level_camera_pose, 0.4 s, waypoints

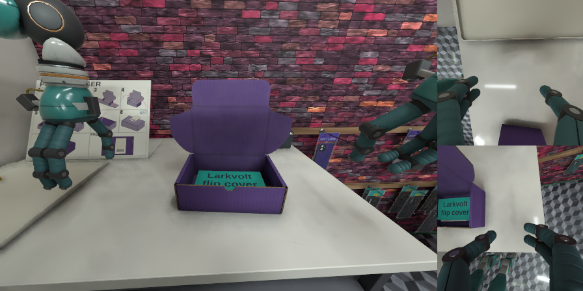R 262 111 215, -19 92 34, 98 20 1, 46, tips 0 -32 145, 12 31 146, -12 31 147. L -267 150 260, -6 100 -7, 1 7 100, 103, tips 0 60 147, 12 -61 148, -12 -59 147. Base. Camera 251, 0 39 92, 100 0 0
R566528304481592534598520501046t500500500i500500500m500500500 L433537315494600493501507600103t500500500i500500500m500500500 B500500500

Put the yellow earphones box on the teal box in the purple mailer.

R566528304481592534598520501045m500500499 L408539317493600494501507600109t500504500i500499499m500498500
